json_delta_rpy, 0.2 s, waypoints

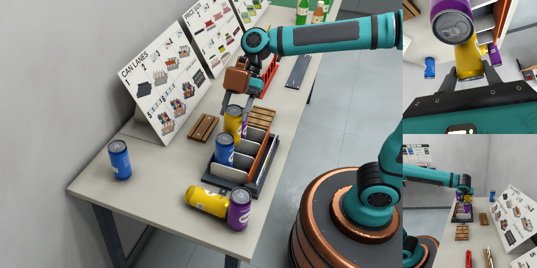R 615 21 187, 31 63 -71, -90 43 0, 57. Camera 695 858 861, 2 -74 -67, -100 -2 -1

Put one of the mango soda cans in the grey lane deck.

{"arm": {"position": {"x": 0.1, "y": 0.2, "z": -17.2}, "rotation": {"roll": 0.5, "pitch": -0.2, "yaw": 0.0}, "grip": 0.43}}
